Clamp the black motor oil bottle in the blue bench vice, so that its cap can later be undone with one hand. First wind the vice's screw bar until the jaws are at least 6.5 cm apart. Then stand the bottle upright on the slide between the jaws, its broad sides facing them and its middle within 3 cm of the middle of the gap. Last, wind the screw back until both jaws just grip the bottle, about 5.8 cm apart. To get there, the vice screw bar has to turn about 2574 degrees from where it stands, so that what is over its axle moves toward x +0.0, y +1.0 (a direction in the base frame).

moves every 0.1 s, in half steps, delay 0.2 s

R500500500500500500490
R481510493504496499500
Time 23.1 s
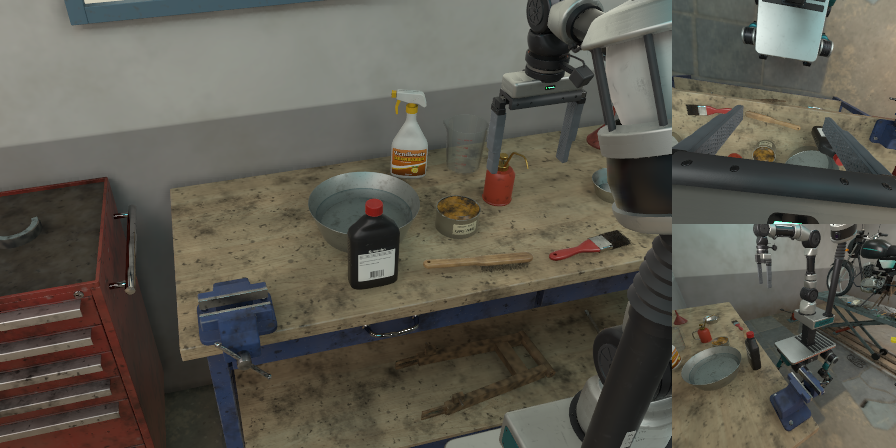C537 R580653496500600500403500476128e603590411

R454528483512488498486
R423544473521482495500
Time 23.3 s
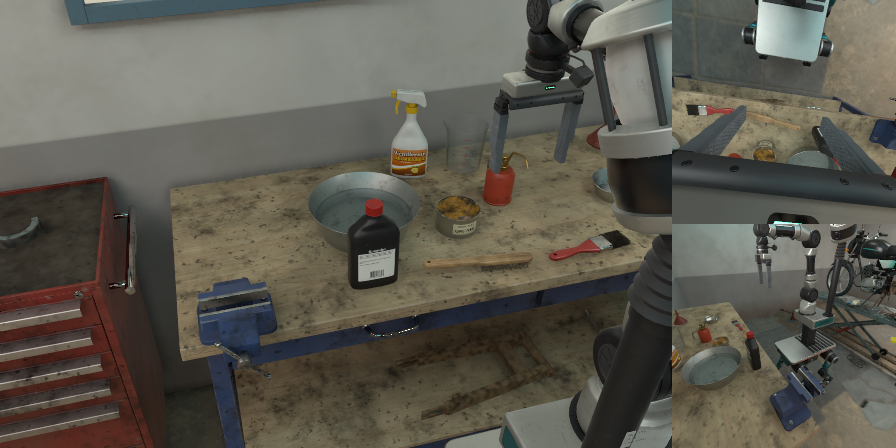C537 R580653496500600500403500476118e603590411

R406554466527478494487
R396558465529476494500
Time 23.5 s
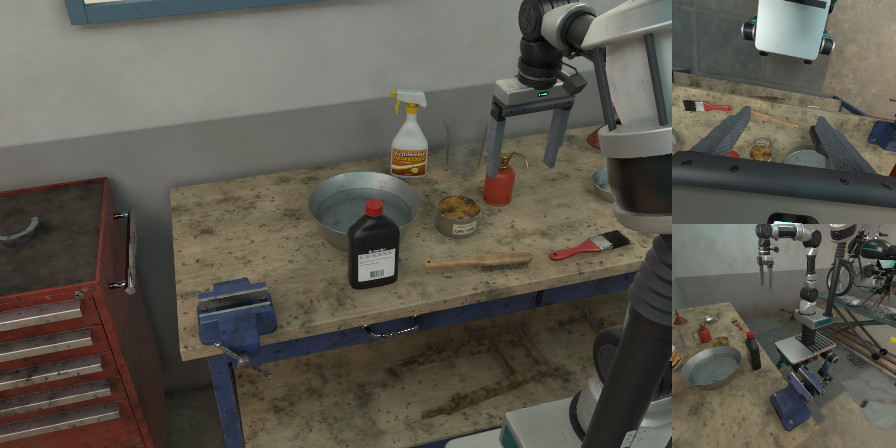C537 R575656494501600504404502472104e603589409

R394560462529474494487
R392560462529474494500
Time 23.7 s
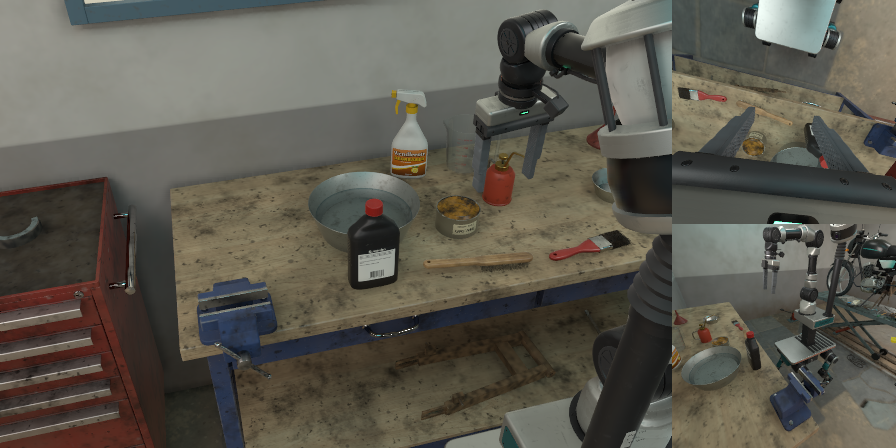C537 R567661491503599513406507466091e604589405

R392560462529474494487
R392558462531474494500
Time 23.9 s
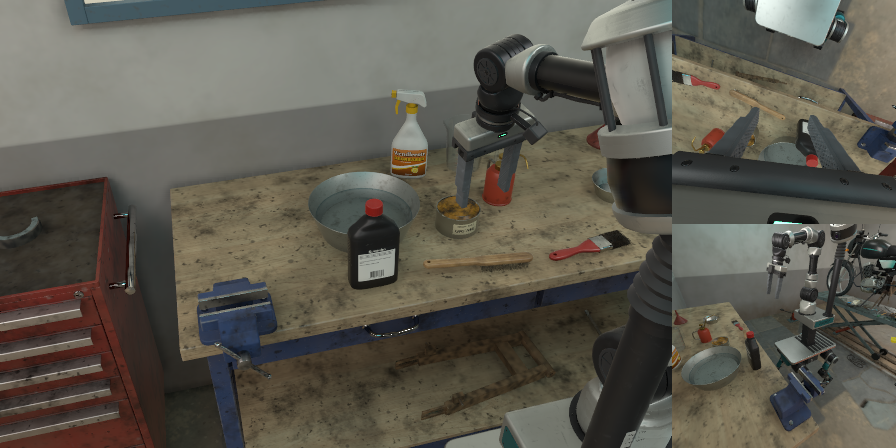C537 R557667488503598522409512459078e605589401

R392558462531474494487
R390558462529474494500
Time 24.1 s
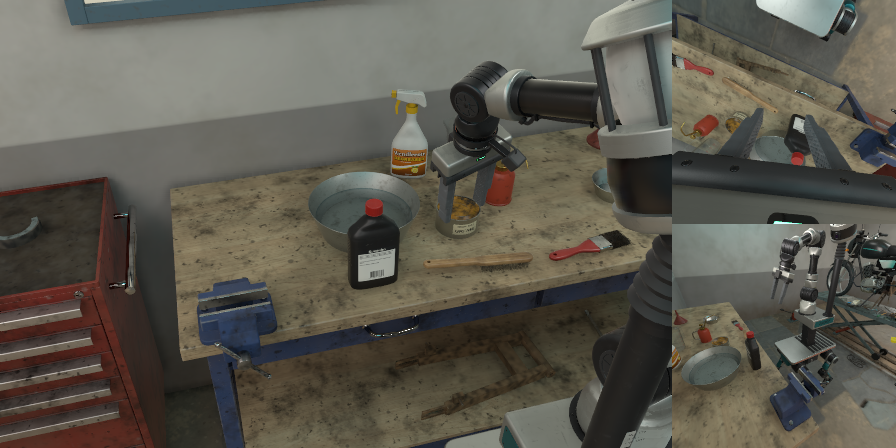C537 R548672485504595531413518454065e605589400

R390558462529472496487
R390558462529472496500
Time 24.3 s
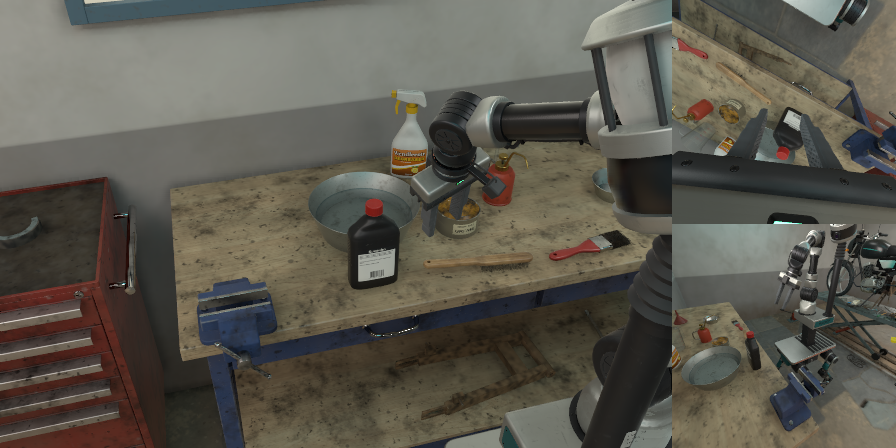C537 R538677481503592540417525449052e604589400

R391558460529472496487
R389558460529474494500
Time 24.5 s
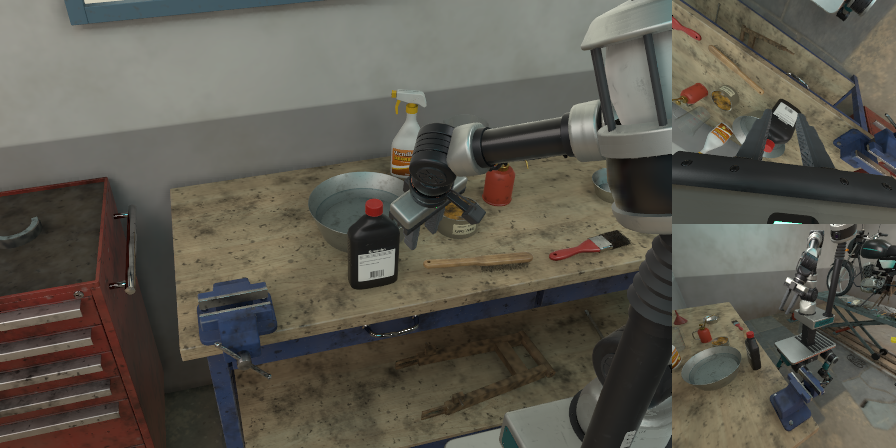C537 R529682478501588548422531445039e601589403

R387558459529474494487
R386556461529474494500
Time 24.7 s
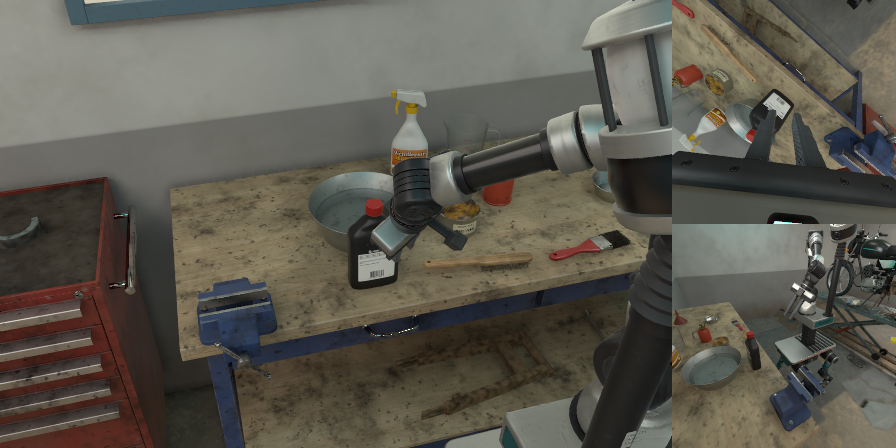C537 R519687475498583556428537442026e597590407

R386556461529474496487
R388558464529474496500
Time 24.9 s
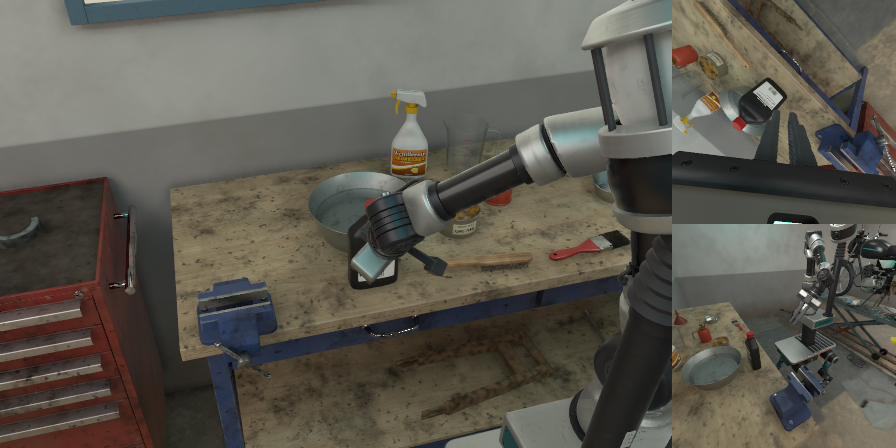C537 R509693471496578563433544440013e589591414

R386558465529474496500
R387560469531472494500
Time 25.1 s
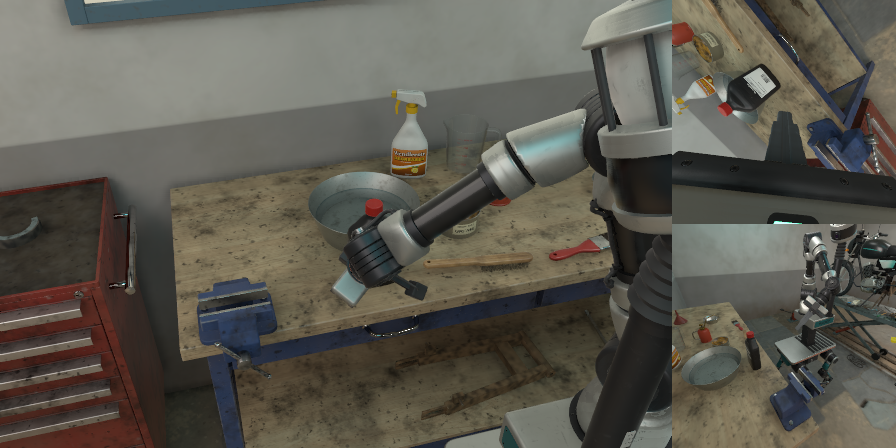C537 R499698468492572569439551439000e580595420

R387560473531472494500
R386562475531472494500
